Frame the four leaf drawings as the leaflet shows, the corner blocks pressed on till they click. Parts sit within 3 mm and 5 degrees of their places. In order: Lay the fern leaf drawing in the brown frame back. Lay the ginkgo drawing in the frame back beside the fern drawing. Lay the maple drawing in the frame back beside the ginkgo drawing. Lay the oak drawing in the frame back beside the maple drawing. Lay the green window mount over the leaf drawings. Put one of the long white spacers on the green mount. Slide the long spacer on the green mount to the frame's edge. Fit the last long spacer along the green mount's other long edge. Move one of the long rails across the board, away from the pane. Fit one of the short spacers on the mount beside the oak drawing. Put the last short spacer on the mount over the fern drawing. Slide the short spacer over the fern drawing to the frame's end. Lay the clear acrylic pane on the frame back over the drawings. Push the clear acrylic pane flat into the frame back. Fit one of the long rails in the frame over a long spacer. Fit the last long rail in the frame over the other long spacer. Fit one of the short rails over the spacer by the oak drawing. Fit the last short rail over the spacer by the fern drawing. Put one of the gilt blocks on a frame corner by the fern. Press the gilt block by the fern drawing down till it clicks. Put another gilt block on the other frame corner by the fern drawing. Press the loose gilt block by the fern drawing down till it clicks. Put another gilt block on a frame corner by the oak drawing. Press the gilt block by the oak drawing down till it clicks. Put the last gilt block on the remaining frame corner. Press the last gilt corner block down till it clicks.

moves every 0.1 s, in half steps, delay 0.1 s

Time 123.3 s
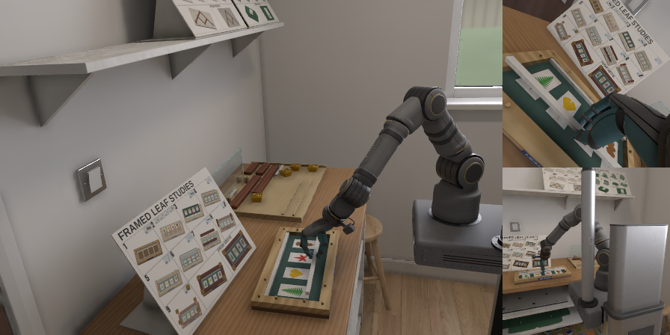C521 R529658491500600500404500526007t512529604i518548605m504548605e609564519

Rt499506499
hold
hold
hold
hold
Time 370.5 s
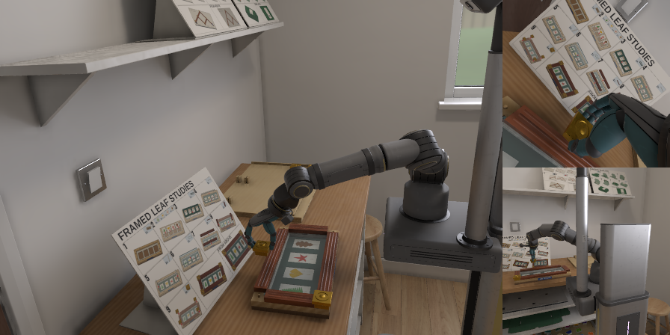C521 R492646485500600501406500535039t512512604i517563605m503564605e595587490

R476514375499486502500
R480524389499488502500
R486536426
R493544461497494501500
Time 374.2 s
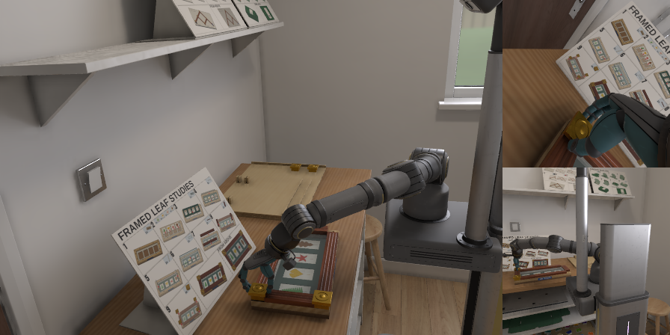C521 R489659459500600500403500526039t513513604i517563605m503564605e586604488

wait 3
Rt500511499i500493499m500496499
Rt499500500i500499500m500499500
Rt500499500i500501500m500501500
Rt500499500i500502500m500502500
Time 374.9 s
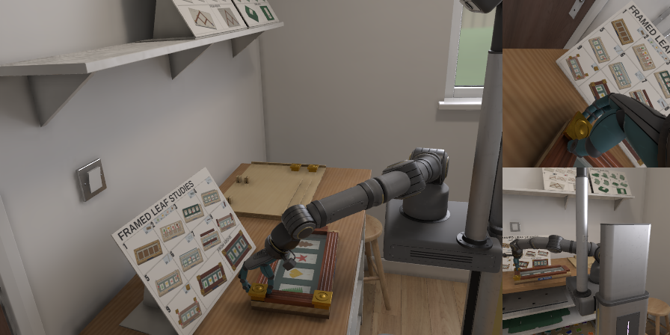C521 R489659459500600500403500526041t513511605i517564606m503565606e586604488

Rt500498500i500502500m500502500
Rt500498500i500502500m500503500
Rt500495500i500506500m500506500
Rt500497500i500505500
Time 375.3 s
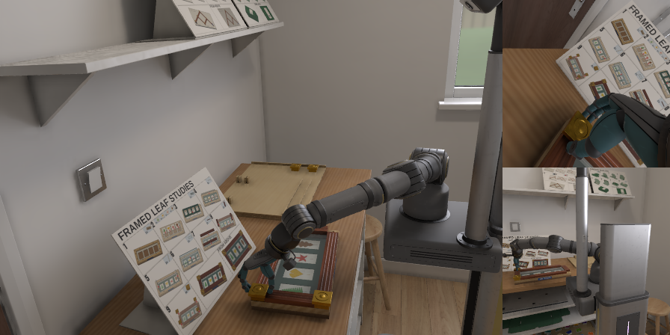C521 R489659459500600500403500526046t513509605i518567606m503568606e586604488

Rt499498500
hold
R501490503m501500500
R504474502
R512466499t500501500
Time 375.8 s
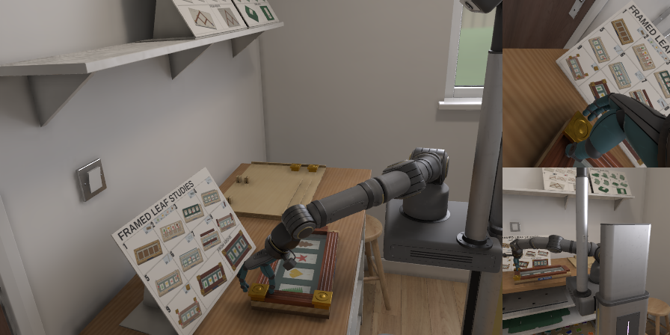C521 R489659459500600500403500526053t513506605i518571606m503572606e586604488

R525470495
R537482490
R545494487
R539504491
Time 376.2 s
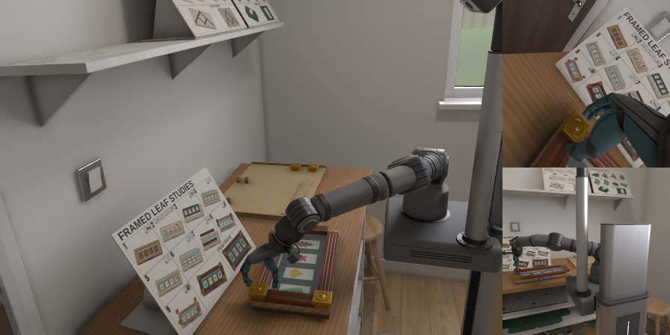C521 R492654458500600500403500526052t513507605i518571606m504572606e590601487

R525512495
R512516499
R502520501
R499520502
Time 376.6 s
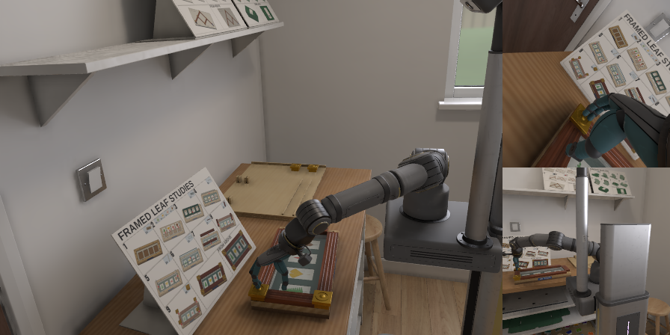C521 R497655457500600500403500526052t513507605i518571606m504572606e595599484

R501524503
R502526501
R502526501
R501514503m500500501
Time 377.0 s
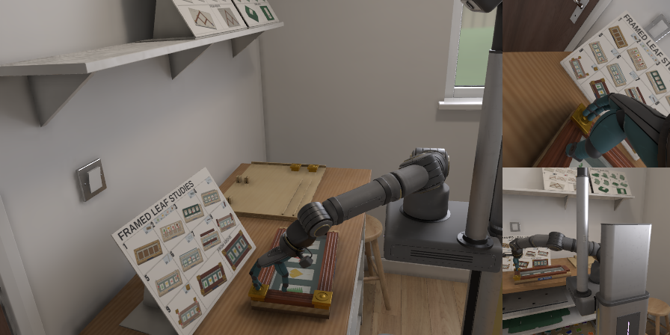C521 R497656457498600500403498526052t513507605i517572605m504572605e595600484

R501494503
R491482504m500499501
R477480511i501499500
R463482515
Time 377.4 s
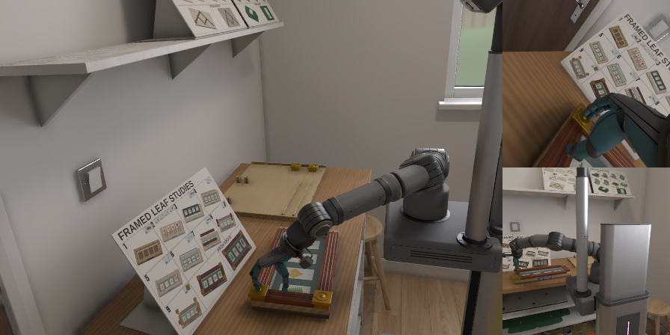C521 R497656457499600500403499526053t513507605i517572606m504572605e595599484

R457492518
R461504514
R475514510i499500500
R488522505
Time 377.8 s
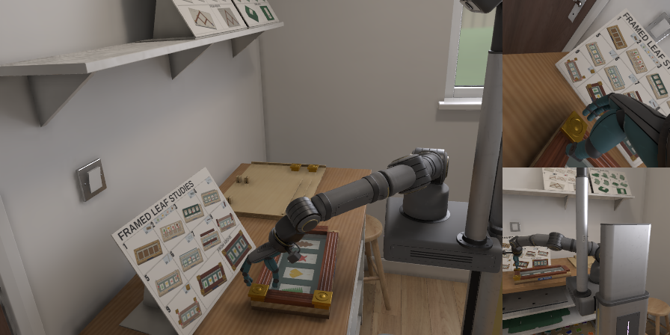C521 R491654459500600500403500526052t513507605i518571605m504571606e588601488

R498526504
R501524503
hold
R499506502
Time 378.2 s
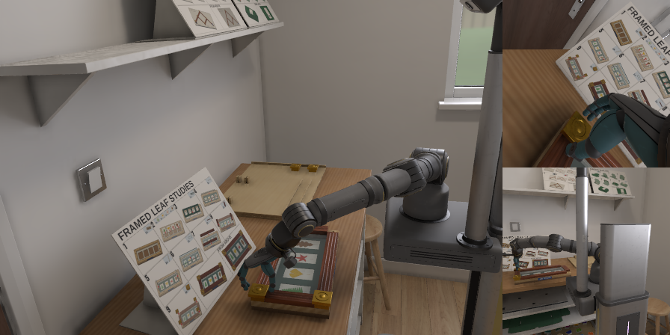C521 R489658459500600500403500526052t513507605i517571605m504571606e586603488

hold
hold
hold
Rt500502500i500498500m500497500
Rt500504500i500495500m500495500
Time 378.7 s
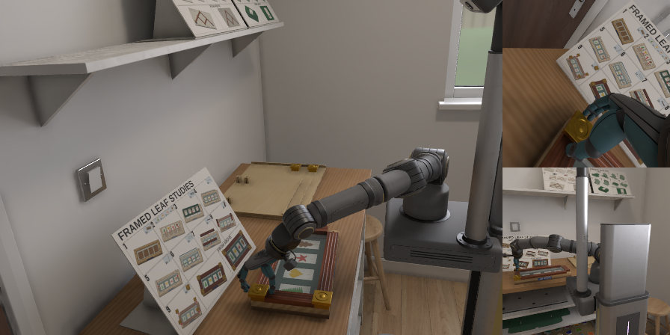C521 R489659459500600500403500526052t513507605i517571605m504571606e586604488

Rm500495500
Rt500505500i500495500m500494500
Rt500504500i500495500m500499500
Rt500504500i501500500
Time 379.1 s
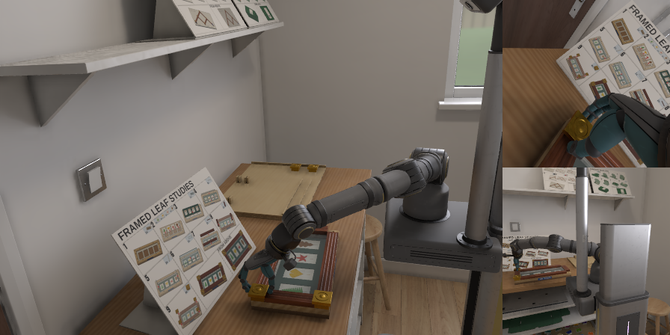C521 R489659459500600500403500526043t513511605i517567606m504566606e586604488

Rt500504500i500501500
Ri500496499m500496499
Rt501511498i500490498m500493498
Rt501518496i500485497m500491497
Rt501520496
R502496501t501520496i499485498m500491498
R502494501
R502492501
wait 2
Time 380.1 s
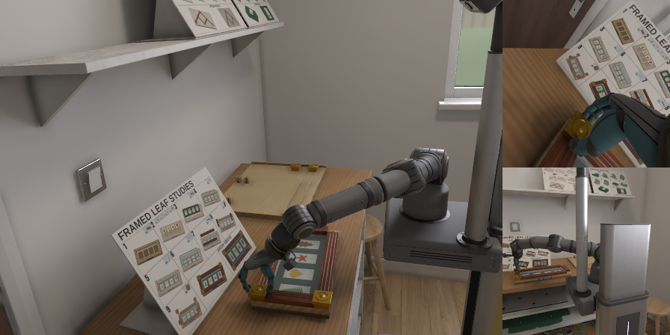C521 R489659459500600500403500526039t513514604i517565605m503565605e586604488

Rt501510499i500493499m500495499
Rt500500499i500499500m500499500
Rt500499500i500501500m500501500
Rt500499500i500501500m500502500
Rt500498500i500502500m500502500
Rt500497500i500502500m500502500
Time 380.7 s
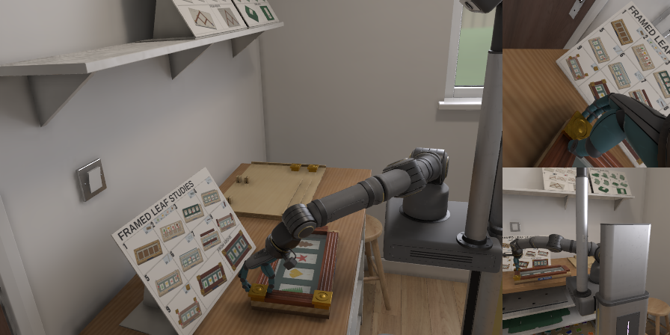C521 R489658459500600500403500526043t513512604i517568606m503568606e586603488

Rt500494500i500506500m500505500
Ri500505500
Ri500503500
hold
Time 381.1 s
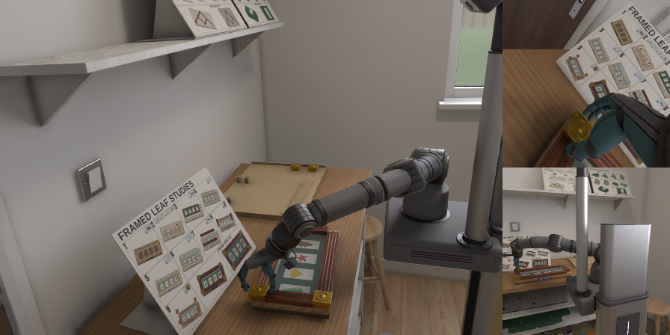C521 R489658459500600500403500526054t513506604i517573606m503572606e586603488

R500486504
R503460508
R510446532
R523454570500502500500e549438492
R535472603e565426491
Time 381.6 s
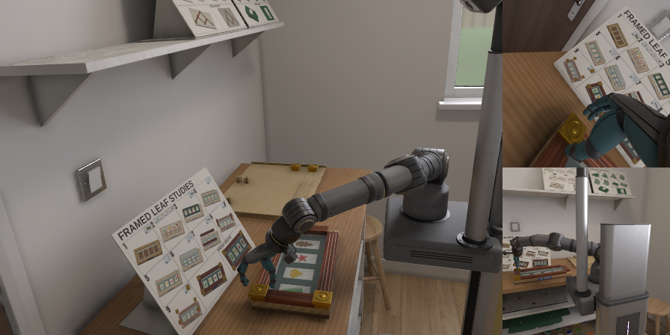C521 R490654460500600500403500526054t513506604i517573606m503573606e588600488

R544486624500502500500
R548492630500502500500
R549496633
R549496633
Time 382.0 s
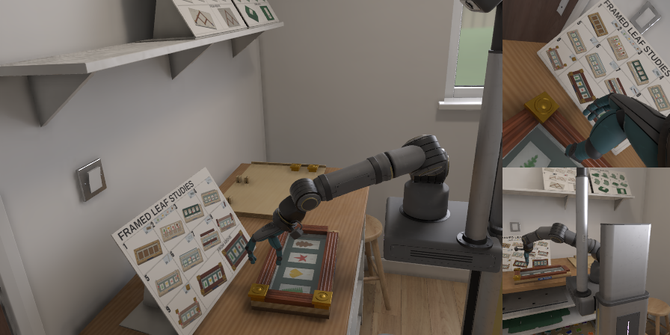C521 R496650478499600499404500527054t513506604i517573606m503573606e598587488

R547496632503502499500
R547496632
R547496632501502498500
R547494632501502498500
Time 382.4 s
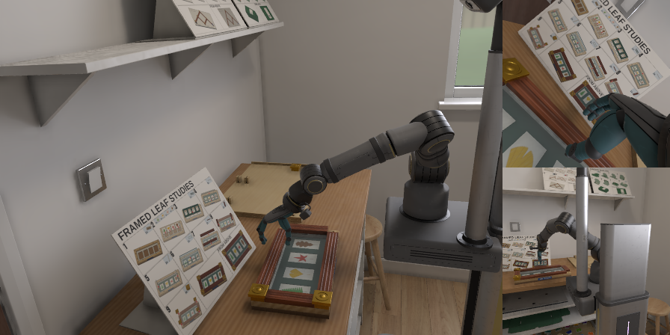C521 R504649500499600500404499528054t513506604i517573606m503573606e603574495

R544494633
R543496632501502498500
R542496634
R542498634501504498500
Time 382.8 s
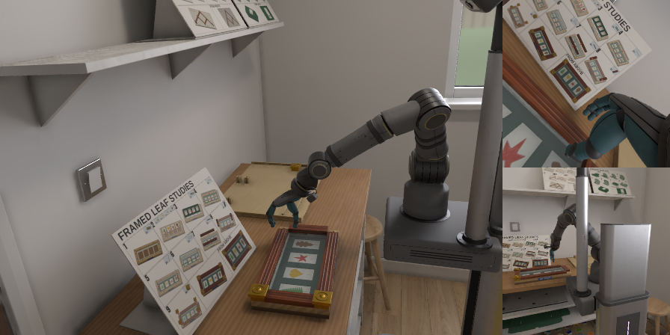C521 R511648522499600500404499528054t513506604i517573606m503573606e605564507

R539498635
R537498634
R535498634
R532500635500502500500
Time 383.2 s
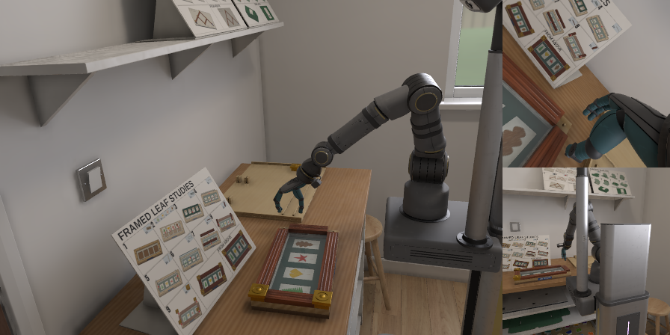C521 R518648544500600500405500530054t513506604i517573606m503573606e606557522

R529500636
R526500637
R526500639500502500500e489502553
R523502640
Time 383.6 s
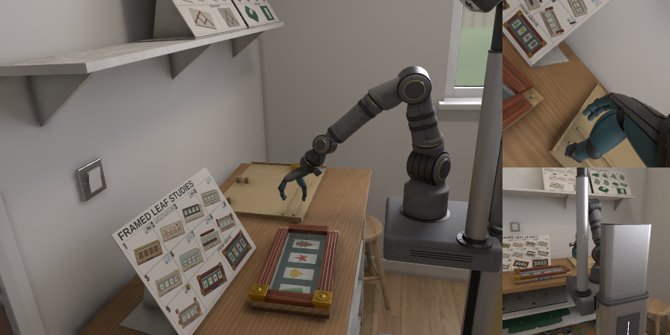C521 R523648566500600500405500530054t513506604i517573606m503573606e606554537

R521504639502502501500
R521504639502502501500
R521504639
R519504638500502500500
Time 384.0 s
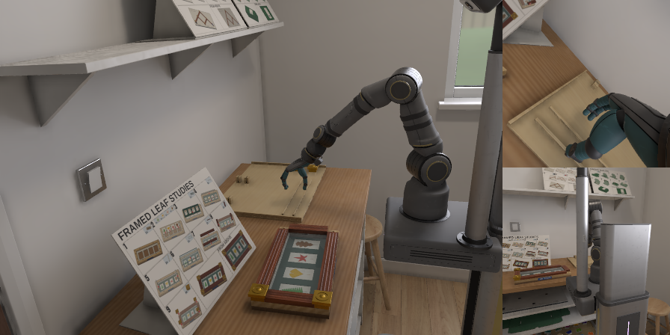C521 R526649589500600500405500532054t513506604i517573606m503573606e602556544

R519504638
R518506635500502500500e447538551
R518506633502502501500
R517504616502502501500
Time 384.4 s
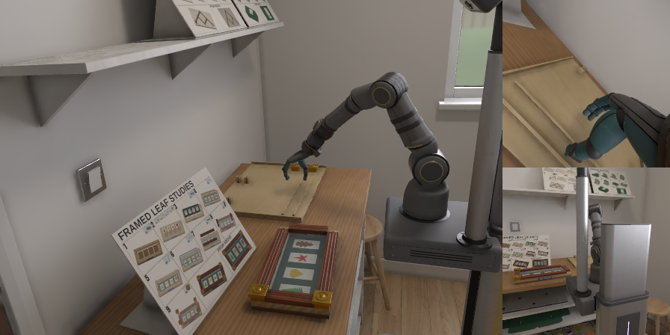C521 R529649612500600500405500532054t513506604i517573606m503573606e593561553

R513502592
R509502561
R506502532
R502500514
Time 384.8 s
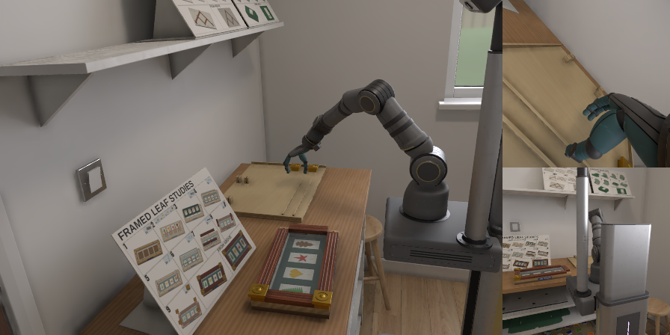C521 R532650629500600500406500533054t513506604i517573606m503573606e588567561

hold
hold
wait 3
R499500497
hold
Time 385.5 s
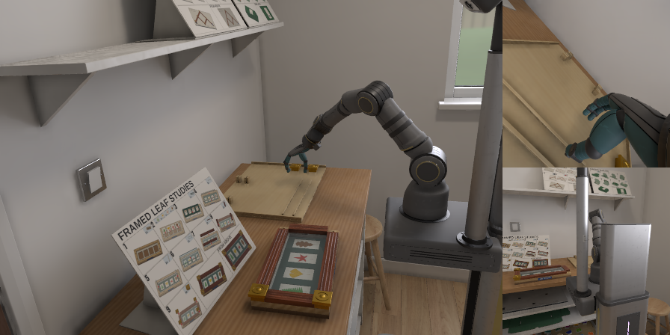C521 R532650631500600500406500533054t513506604i517573606m503573606e587568562

hold
hold
hold
B500497500
B498487500
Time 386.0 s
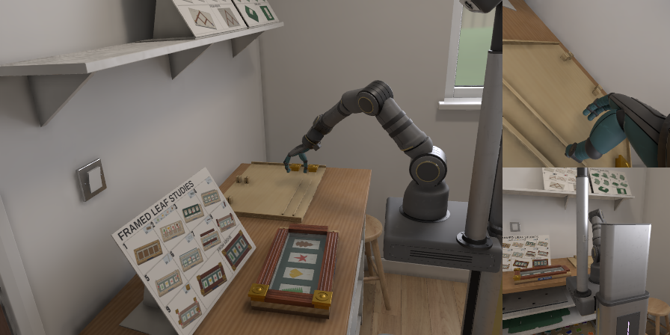C521 R532650630500600501406500533054t513506604i517573606m503573606e587567561

B496472500
B493458499
B492448499
B491442499
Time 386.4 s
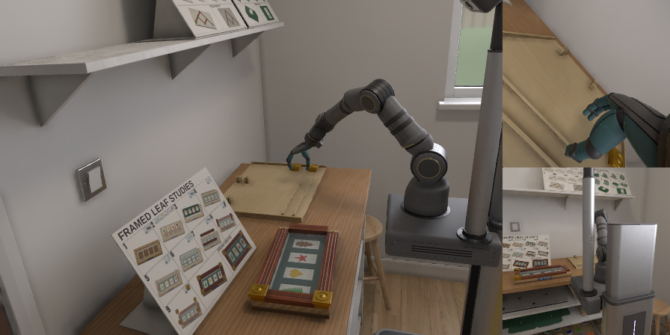C521 R537650639500600501406500533054t513506604i517573606m503573606e592567571

B491439500
B491441500
B492447499
B494457499
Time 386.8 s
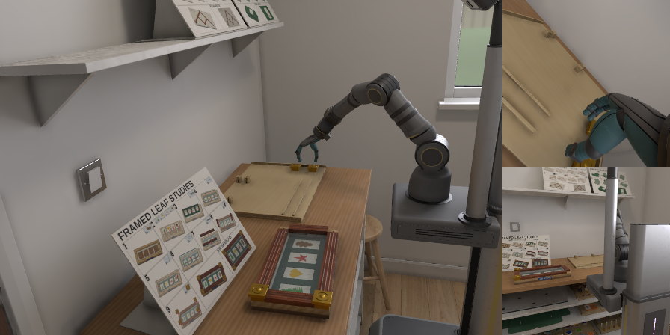C521 R548650662500600500406500533054t513506604i517573606m503573606e604567593

B496469500
B498484500
hold
hold
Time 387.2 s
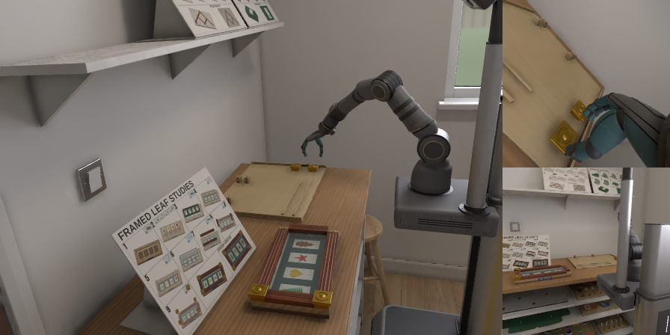C521 R555650675500600500406500534054t513506604i517573606m503573606e610567605

hold
hold
hold
hold
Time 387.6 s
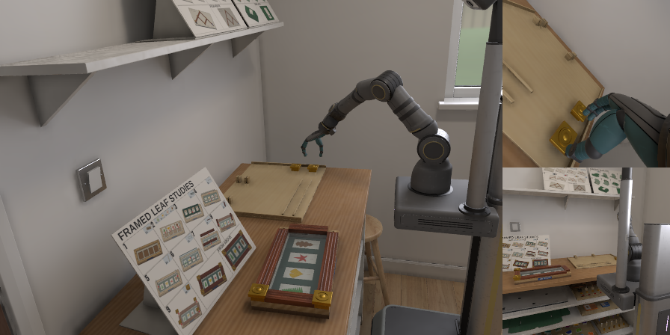C521 R555650674500600500406500534054t513506604i517573606m503573606e610567605

R500502504
R500506509
R500516509
R500524504
R500522500
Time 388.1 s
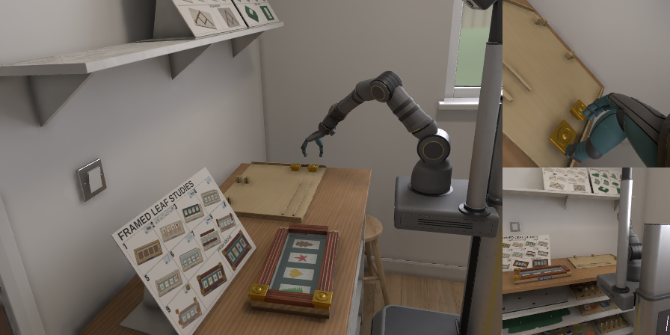C521 R555651675500600500406500534054t513506604i517573606m503573606e609568606

R500514500
hold
hold
hold
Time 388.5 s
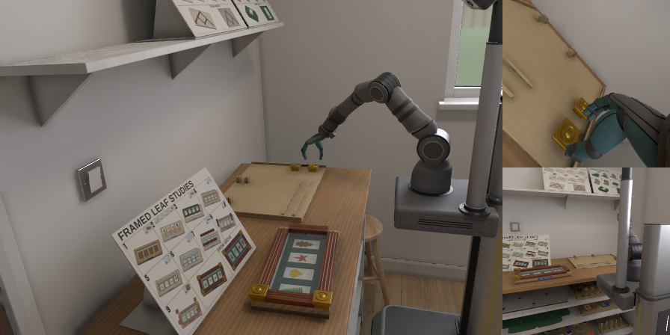C521 R555654675500600500406500534054t513506604i517573606m503573606e609569607

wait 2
R500518500498500499500
R500534500498502499500
R500546500
R498544499
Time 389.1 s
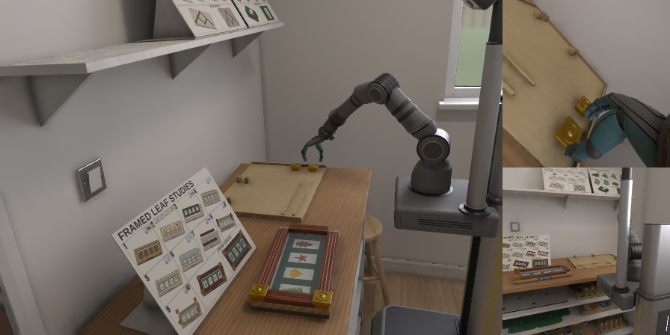C521 R555657675500600500406500534054t513506604i517573606m503573606e608570608

R500536500
R500528500
R500518500
hold
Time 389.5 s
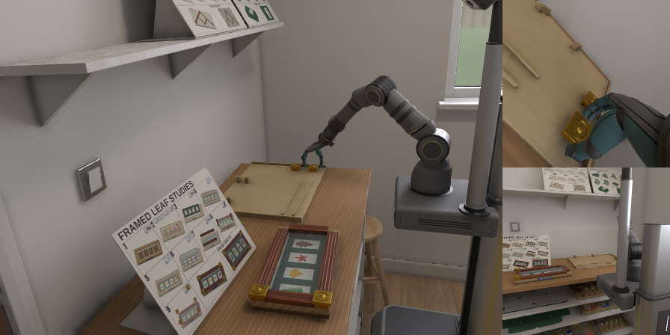C521 R555663675500600500406501534054t513506604i517573606m503573606e607572610

hold
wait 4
Rt500506500i500497500m500495500
hold
Ri500497500m500495500
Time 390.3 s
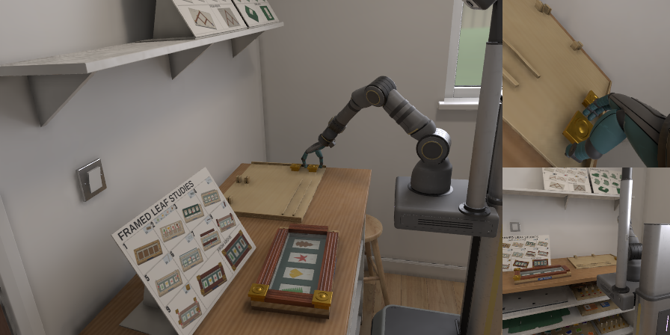C521 R555664675500600500406500534053t513507604i517572606m503572606e606573610

Rt500504500i500496500m500494500
Rt500504500i500496500m500494500
Rt500499500i500496500m500499500
Ri500495500m500500499
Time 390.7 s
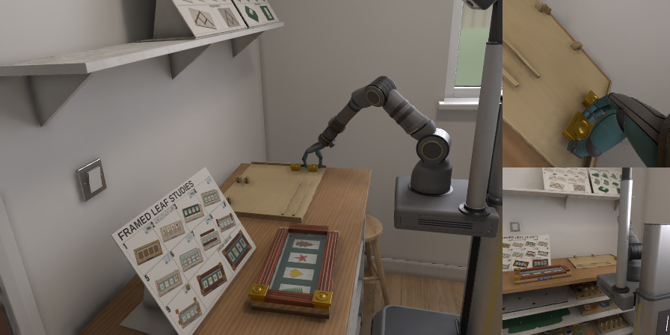C521 R555664675500600500406500534042t513512605i517568606m503566606e606573610

Ri500495500
Ri500499500m500499500
Rt501509499i500496499m500497499
Rt501518498i500491498m500494499
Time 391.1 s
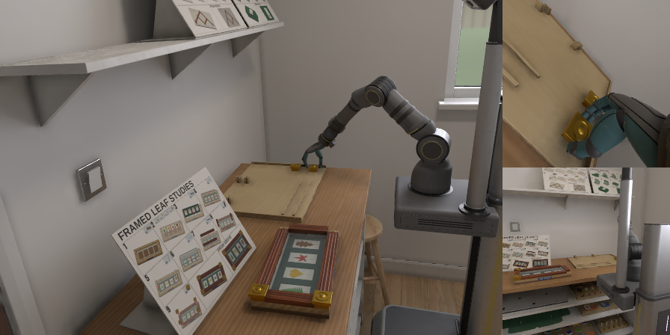C521 R555664675500600500406500534043t513510604i517564606m503566605e606573610

Rt502523496i500487497m500493498
R500490500t501521496
R500474500t501521495i500486497m500492498
R500460500
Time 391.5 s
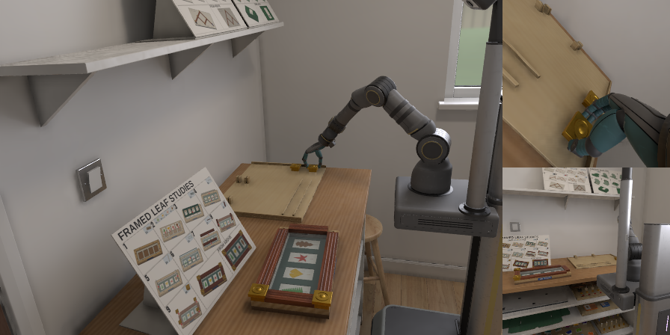C521 R555664675500600500406500534039t513513604i518564605m503564605e607573610

R500458500t501521496
R501466503
hold
R499490502
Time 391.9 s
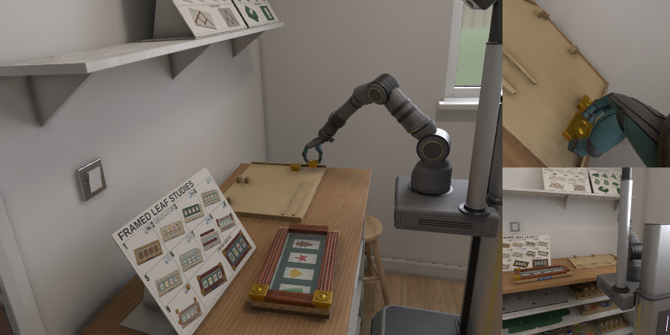C521 R555658675500600500406500534039t512513604i518564605m503564605e608570608

hold
hold
hold
R498496472500492500500
R494494441500482500500
